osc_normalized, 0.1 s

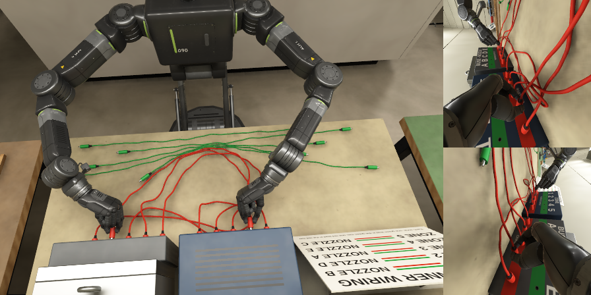R 688 -269 54, 71 -1 -71, 2 100 0, 3, tips 15 35 124, 16 60 126, 7 45 62, -10 43 55, -22 42 50. L 687 146 56, 75 -2 -66, 2 100 0, 3, tips 15 -35 125, 16 -60 126, 7 -46 63, -10 -43 56, -22 -42 51. Base. Camera 881 63 887, -47 1 -88, 6 100 -2

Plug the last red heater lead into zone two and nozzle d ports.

[0.006, -0.001, -0.001, 0.000, 0.000, 0.000, 1.00, 0.000, 0.000, 0.000, 0.000, 0.000, 0.000, 0.000, 0.000, 0.000, 0.000, 0.000, 0.000, 0.000, 0.000, 0.000, 0.007, 0.000, 0.000, -0.004, -0.003, -0.001, 1.00, 0.000, 0.000, 0.000, 0.000, 0.000, 0.000, 0.000, 0.000, 0.000, 0.000, 0.000, 0.000, 0.000, 0.000, 0.000, 0.000, 0.000, 0.000]
